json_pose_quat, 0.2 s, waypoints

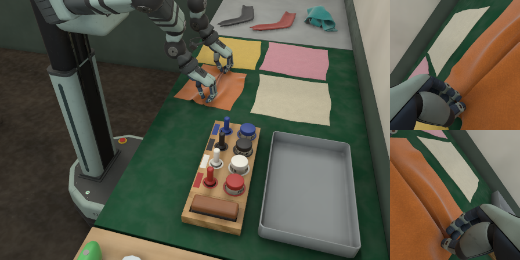R 466 -81 19, 2 0 -100, 100 -1 2, 8, tips 13 29 104, 17 50 105, 3 50 105, -10 49 102. L 478 115 13, 1 0 -100, -100 1 -1, 0, tips 15 -39 101, 17 -50 105, 2 -49 105, -10 -43 102. Base. Camera 700 -980 681, -22 72 -66, 96 29 -1
{"right": {"position": [0.466, -0.081, 0.019], "rotation": [0.009, 0.711, 0.703, 0.006], "gripper": 0.008, "thumb": [0.013, 0.029, 0.104], "index": [0.017, 0.050, 0.105], "middle": [0.003, 0.050, 0.105], "ring": [-0.010, 0.049, 0.102]}, "left": {"position": [0.478, 0.115, 0.013], "rotation": [0.004, -0.705, 0.709, 0.000], "gripper": 0.000, "thumb": [0.015, -0.039, 0.101], "index": [0.017, -0.050, 0.105], "middle": [0.002, -0.049, 0.105], "ring": [-0.010, -0.043, 0.102]}, "base": [0.000, 0.000, 0.000]}

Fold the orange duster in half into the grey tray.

{"right": {"position": [0.462, -0.081, 0.019], "rotation": [0.011, 0.711, 0.703, 0.010], "gripper": 0.016, "thumb": [0.013, 0.023, 0.104], "index": [0.017, 0.055, 0.105], "middle": [0.003, 0.055, 0.105], "ring": [-0.010, 0.054, 0.102]}, "left": {"position": [0.477, 0.115, 0.009], "rotation": [0.002, -0.705, 0.710, 0.002], "thumb": [0.018, -0.068, 0.082], "index": [0.017, -0.025, 0.093], "middle": [0.004, -0.037, 0.098]}}
